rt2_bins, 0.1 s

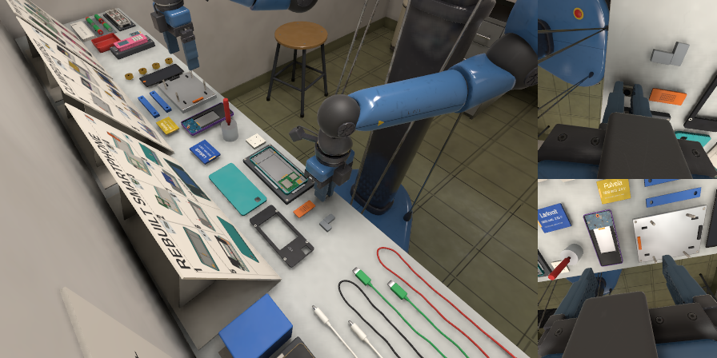R 404 -382 185, 0 0 -100, 0 -100 0, 94. L 338 87 23, 0 0 -100, 100 0 0, 14. Base. Camera 693 349 605, -38 -50 -78, -78 63 -2

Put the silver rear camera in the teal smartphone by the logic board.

0 128 128 128 128 128 128 0 128 127 134 128 128 128 229 128 128 128
